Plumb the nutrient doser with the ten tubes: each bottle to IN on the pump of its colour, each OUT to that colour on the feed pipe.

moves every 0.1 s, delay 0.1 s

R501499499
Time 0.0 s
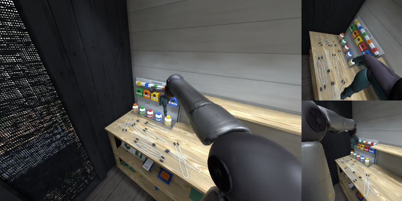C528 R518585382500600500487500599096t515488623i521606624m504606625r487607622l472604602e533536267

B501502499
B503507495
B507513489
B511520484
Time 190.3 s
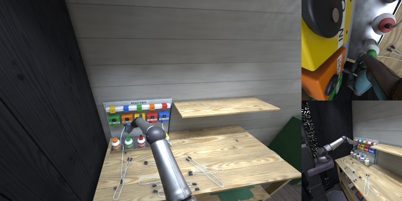C528 R432670434408515535517599502000t518535606i518557609m506544563r490542556l478541552e505598338

R500498501
R499498503
R499497504t501515491i503484489m500501500r500501500
R499496506t502518489i504482487
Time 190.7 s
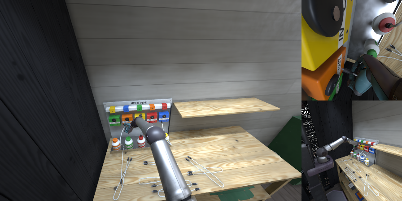C528 R432670435408515535517599502000t518535606i518557609m506544563r490542556l478542551e505598338

R500496507t503520488i505480485
R501495508t503521486i504479485
R501495509t504523485i505478484
R501494511t505524482i506476482
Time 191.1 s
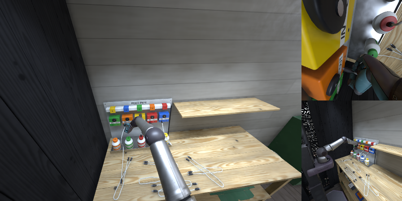C528 R431670436408515535517599501000t517539604i519554606m506545563r490543556l478542551e504600339

R501494512
R502493513t504521485
Rt504521485i505477483
Rt505522484
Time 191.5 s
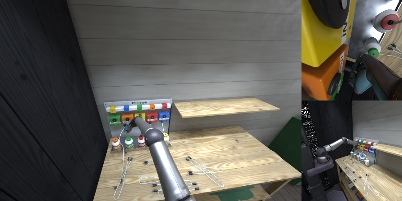C528 R430670437408515535517599501000t517543603i519552605m506545562r490543556l478542551e503602340

Rt505522483i506476481
Rt505525479i506475477
hold
Ri507475476
hold
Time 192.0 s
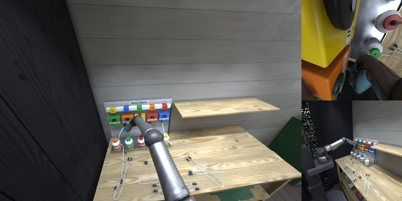C528 R430670438408515535516599501000t517543605i519551608m506545561r490543556l478542551e503604340

R506497504
R504497499
R503497497t505523481i506477479m500500502
R503497497t503511491i503489490m500498504r500498504l501499503
Rt501496500i499505498m500498509r500496505l501497505
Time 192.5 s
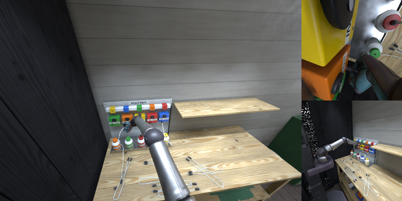C528 R430670437408515535516599502000t517543605i519551608m506545562r490543556l478542551e503602339

R505497499t501489501i499511500m500499508r500498505l500498504
Rm500500508
Ri499507499m500500506r500500502l500500502
Ri500503498m500500506r500500502
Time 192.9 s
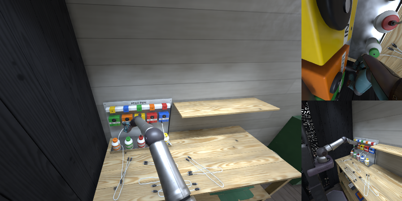C528 R430669436408515535516599502005t518533606i518563609m506544569r490540562l478539556e503601339

Rm500501509r500500502
R504499497i500499499r500500502l501500502
R509501493i500498499r500500502
R511502492i501496499r500500502
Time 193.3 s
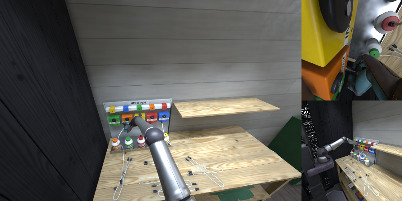C528 R431669436408515535517599502008t518532606i517566608m506543577r490540564l479539558e503601338

R508502493i501496499m500501503l500500501
Rm500500499r500500501
R502499498
hold
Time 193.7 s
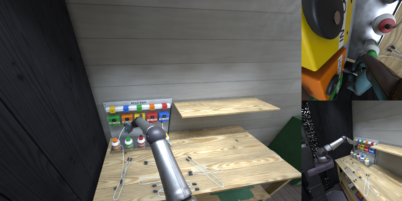C528 R433670435408515535517599502006t518532606i518562607m506544578r490540566l479539559e505598338

Rt500504500i500496501m500499496
hold
Ri500496501
Rt500502500i500500499m500500499
Rt500502500
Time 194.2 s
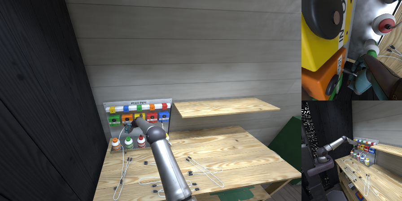C528 R433670434408515535517599502001t518535607i518559608m506543574r490540566l479539559e505598338

Rt500502498i501494497
Rt501513491i503484491m500500497r500500498l500500498
Rt503522483i505476483r500500497l501500497
Rt504526480i506474480m500500497
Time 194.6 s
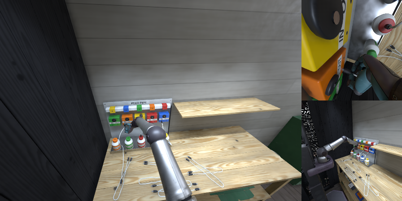C528 R433670434408515535517599502000t518535606i518558608m506543574r490540566l478539559e505598338

Rt504527479i506474479m500500497r500500497l501501497
Ri506473479m500500497r500500497
R501499499m500500497l500500498
Ri507473478m500500497r500500497l500500498
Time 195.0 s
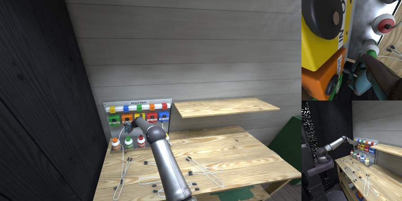C528 R433670434408515535517599502000t517536607i518558608m507543569r490540562l479540555e505597338

hold
Rt504522484i506477482m500500497r500501497l500501498
Rm500500497l500501498
R500498501t504523483r500501498
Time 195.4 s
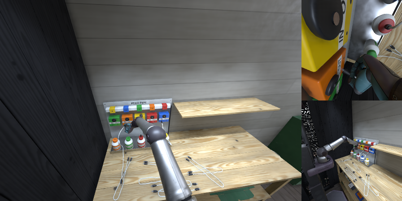C528 R433670434408515535517599502000t518542604i519552606m507544566r490540558l479540553e505597338

R499498502t504524481i506476480m500501498r500501499l500501499
Rt504525480i506476479r500501499l500501499
Rm500501499
Rt505524480i506476479m500501499r499501499l500501499
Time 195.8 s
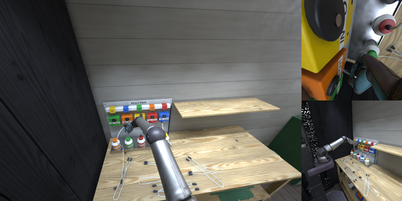C528 R433670435408515535517599502000t518542605i519551607m507544563r490541557l478541551e505598338

R501499499t504520484i505479483m500501497r500501498l500501498
Rt503516488i504483487r500501498
Rt502512491i503487490r500501498l500501498
Rt501507494i502492494m500501498r499501498l500501498
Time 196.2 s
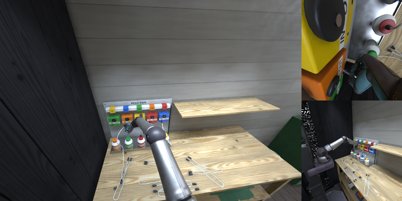C528 R433670435408515535517599502000t518542605i519551607m507545561r490542555l478543550e505598338

Rt500502497i501496497m500501498r499501498
Rt500497500i501501500m500501499r500501499
Rm500499502r500501501l500499501
R502498498t500496501i500504501m500499504r500499501l501498503
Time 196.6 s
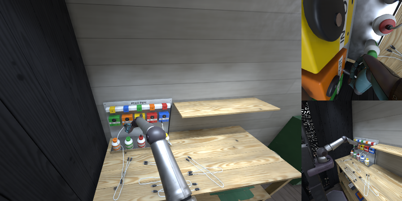C528 R433670435408515535517599502000t518540604i520552606m507546559r490543553l477544548e505598338

R503499498t500492502i499509502m500497507r500498505l502497506
R503499497t500489502i498513502m500499509r500496510l502497509
R501499496i498512501m500499511r500498510l501498508
R497499496t500496500
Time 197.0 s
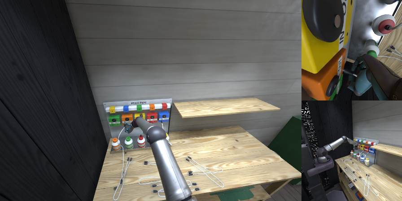C528 R433670435408515535517599502007t518531606i519562608m507544567r490540561l479540555e506598338

R494499497i499502500r500501503l500499502
R492499497t500501500i500499500r500500502l500500501
R492499498l500500501
hold
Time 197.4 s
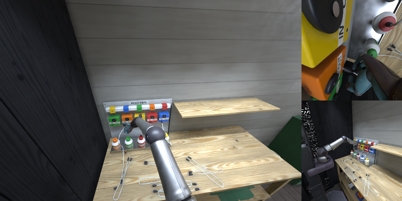C528 R431670434408515535517599502011t518529606i518565608m507544574r490540566l479539559e505598338

R498499498
Ri500499500m499500501
Rt500503500i500496500
Rt500504500i500495500
Rt500504500i500495500
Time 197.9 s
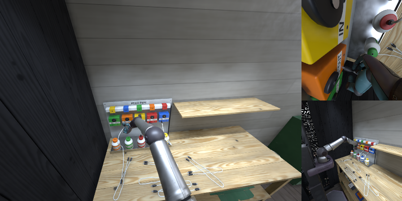C528 R430670434408515535517599502009t518530606i518564608m506544574r490540566l478539559e504598338

Rt500503500i501495500
Rt500502500i501495500
Rt500502500i501494500
Rt500499499i500497498
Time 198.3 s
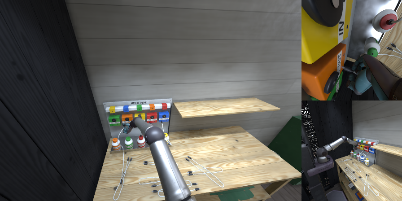C528 R430670434408515535517599502002t518534606i519558609m506543574r490540566l478539559e504598338

R501498499t501509495i502489493m500500498r500500498l501500499
Rt502519488i504481486m501500497r500500497l501500497
Rt504527482i506476480m501500497
Rt503522486i504479484m500500497r500500497
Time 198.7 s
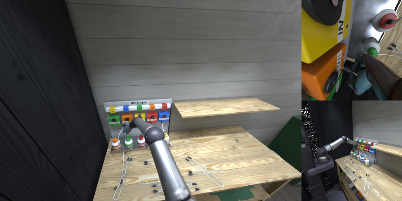C528 R430670434408515535517599502000t518538604i520553606m506544572r490540565l479539558e504598338

Rt503522486i505479484m500500497r500500497l501500498
Rm500500497l501500498
Rt503522486i505478484m500500497r500500497l500500498
Rt503523485i505478483m500500497r500500497l500500498
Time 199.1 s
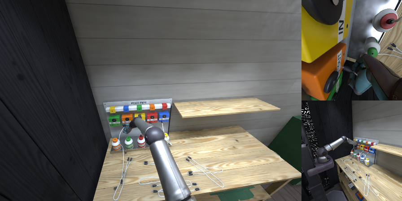C528 R430670434408515535517599502000t518540603i519552606m506545570r490540561l479539555e504598338

Rt504523484i506477482m500500497l500500498
Rm500500497r500501497l500501498
Rm500500497l500501498
Rm500500497
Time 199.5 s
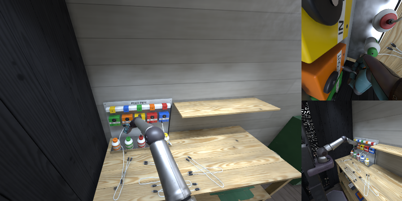C528 R430670434408515535517599502000t518540603i519552606m506545566r490540558l479540553e504598338

Rr499501499l500501499
Rm500500498
Rr500502499l500501499
hold
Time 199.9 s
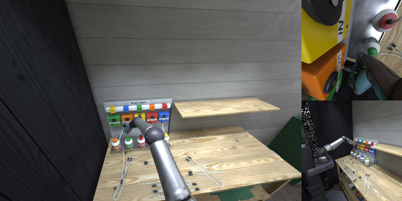C528 R430670434408515535517599502000t518541603i519552606m507545563r490542556l478541551e504598338

R502499500
R502499502
R502498504r499501500
R502498505
R502497506
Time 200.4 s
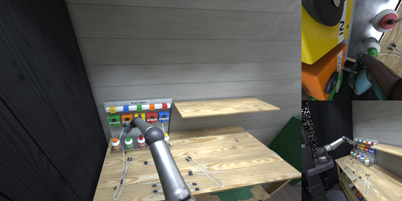C528 R430670434408515535517599502000t518541602i519552605m507545563r490543556l478542551e504599338

R502497507
R503496507
R503497507
hold
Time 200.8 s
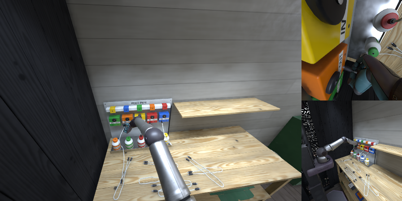C528 R429670436408515535517599501000t518541602i519553605m507545563r490543556l478542551e503601339

hold
Rt503522486
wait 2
R504496508
R504495509
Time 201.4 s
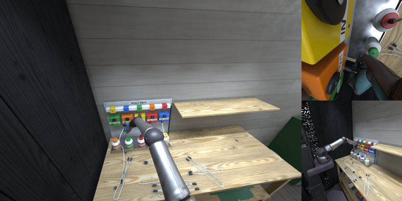C528 R429670436408515535517599501000t518541602i519553605m507545563r490543556l478542551e503601339

R504495510
R504495512
R505495513
R505495513
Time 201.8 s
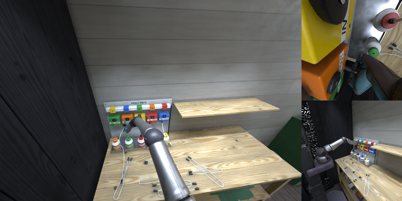C528 R429670436408515535517599501000t518541602i519553605m507545563r490543556l478542551e503602340

R505495513
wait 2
Ri505477484
R506496513
R506496514
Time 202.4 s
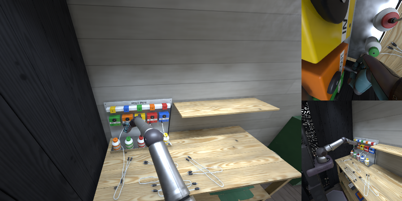C528 R429670437408515536517599501000t518541602i519553605m507545563r490543556l478542551e502603340

R506496516
R506496517
hold
hold
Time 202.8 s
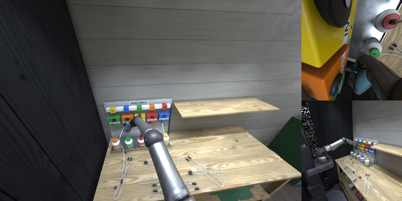C528 R429671438408515535517599501000t518541602i519553605m507545563r490543556l478542551e502604340

hold
hold
hold
hold
hold
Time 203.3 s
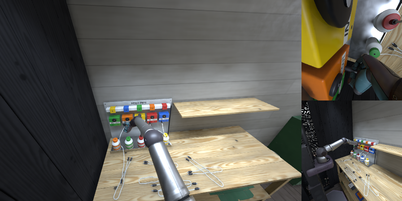C528 R429671438408515535517599501000t518541602i519553605m507545563r490543556l478542551e502605341

R505495503t503520488i505478485
R505496495t503519489i505479487
R504496493t502512494i503486492m500500502r500499502l500499501
R504496494t500498501i500501499m500497505r500499503l501498505
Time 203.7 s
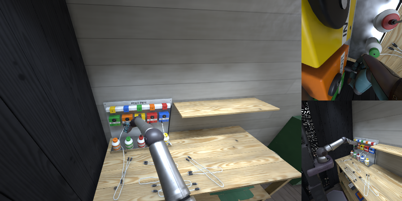C528 R430670436408515536516599501000t518541603i519553606m507545563r490543556l478542551e503602339

Rt499488503i498512501m500499507r500498508l501498508
Rt499486504i498514501m500499509r500498507
Ri498514500m499501508
Rt500495501i499507500m499500507r500499503l500500502
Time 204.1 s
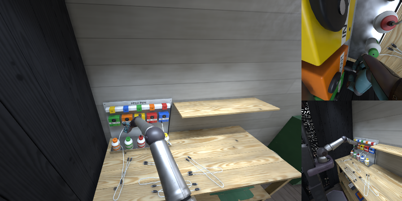C528 R430669435408515536516599502010t517529606i518565608m507543571r490541564l479539558e504599338

Ri500501500m499501505
R501500498i500498500
R505499496
R510498493i500498500m501501502
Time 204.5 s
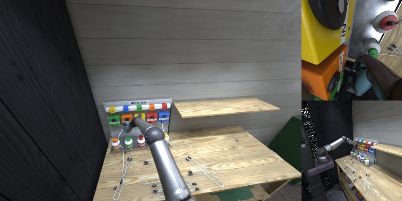C528 R430670435408515535517599502014t517527607i517568607m506543576r490540566l478539560e504599338

R518496485
R525495476m501500500
R528495463m500500498
R527495451
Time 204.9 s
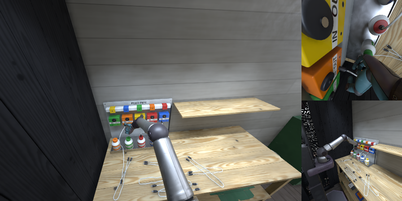C528 R436669429408515536517599502013t518527607i517567608m507544577r490540566l478539560e508592337

R520495448503496500500m500500498
R513495452507491501500
R507498462511486502500
R505501470513483502500
